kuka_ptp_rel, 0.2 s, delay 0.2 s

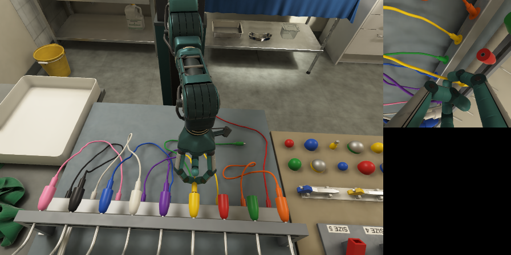R joints -9 41 57 2 -109 9, 635 81 994, 49 0 -87, 87 1 49, 15, tips 0 29 106, 8 5 148, -8 4 147. Torso joints 824. Base. Camera 877 67 1526, -61 0 -79, -3 100 3

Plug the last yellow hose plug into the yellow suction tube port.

PTP_REL {A1 0.08, A2 0.88, A3 -1.55, A4 -0.02, A5 0.66, A6 -0.11}
GRIP(20.5)
